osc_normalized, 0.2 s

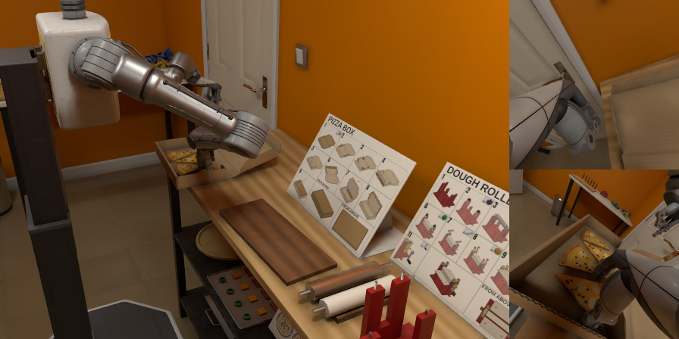R 427 48 20, 0 2 -100, 8 100 2, 69, tips 11 6 134, 26 88 135, 7 93 135, -10 45 66. L 580 328 146, 8 -16 -98, -96 -26 -4, 0, tips 22 -47 87, 18 -52 135, 7 -48 81, -11 -43 71. Base. Camera -99 -1467 810, 39 81 -44, 90 -43 0

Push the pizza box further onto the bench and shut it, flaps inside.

[-0.002, -0.001, 0.020, 0.000, 0.000, 0.000, -0.38, 0.002, 0.012, -0.003, 0.000, 0.007, 0.001, 0.000, 0.000, 0.000, 0.000, -0.004, 0.012, 0.000, 0.000, 0.000, 0.000, 0.000, 0.000, 1.00, 0.000, 0.000, 0.000, 0.000, 0.000, 0.000, 0.000, 0.000, 0.000, 0.000, 0.000, 0.000, 0.000, 0.000, 0.000]
